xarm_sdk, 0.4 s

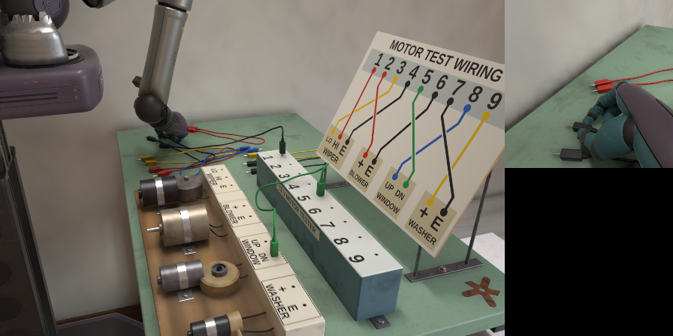R 311 313 12, -25 62 -75, 93 38 0, 0, tips 17 39 122, 17 59 124, 6 45 63, -10 42 57, -22 41 52. Base. Camera 148 -930 489, 30 85 -43, 94 -33 0
arm.set_servo_cartesian([311.0, 313.3, 11.7, 179.7, -41.8, 112.5])
arm.set_gripper_position(0)
arm.move_thumb(17.2, 39.0, 122.2)
arm.move_index(16.5, 58.9, 124.0)
arm.move_middle(6.5, 44.6, 62.8)
arm.move_ring(-9.8, 41.7, 56.9)
arm.move_little(-21.7, 41.2, 51.5)
base.move(0.0, 0.0, 0.0)

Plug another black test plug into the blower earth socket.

arm.set_servo_cartesian([258.6, 343.5, 50.0, 180.0, -37.0, 129.6])
arm.move_thumb(19.2, 60.3, 113.2)
arm.move_index(21.1, 33.2, 112.1)
arm.move_middle(6.5, 45.6, 60.8)
arm.move_ring(-10.5, 43.1, 54.3)
arm.move_little(-22.0, 42.9, 50.0)
base.move(-0.1, -0.1, 0.0)
